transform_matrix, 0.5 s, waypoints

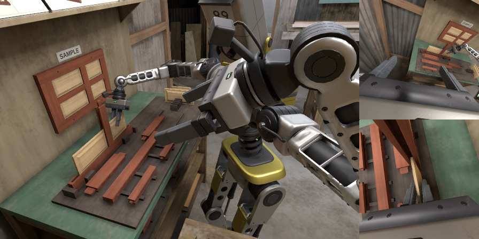R 498 -380 964, 30 43 -85, 81 -58 0, 16. L 344 328 1363, 65 -55 -52, -59 -80 10, 110. Base. Camera 423 644 1548, -21 -83 -51, -96 27 -5
right matrix: 0.496 0.813 0.305 0.498 0.693 -0.582 0.425 -0.380 0.523 0.001 -0.852 0.964; gripper: 0.016
left matrix: 0.469 -0.595 0.653 0.344 -0.245 -0.798 -0.551 0.328 0.848 0.098 -0.520 1.363; gripper: 0.110
base: 0.000 0.000 0.000

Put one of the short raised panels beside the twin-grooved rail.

right matrix: 0.495 0.813 0.305 0.499 0.693 -0.582 0.425 -0.380 0.523 0.001 -0.852 0.958; gripper: 0.000
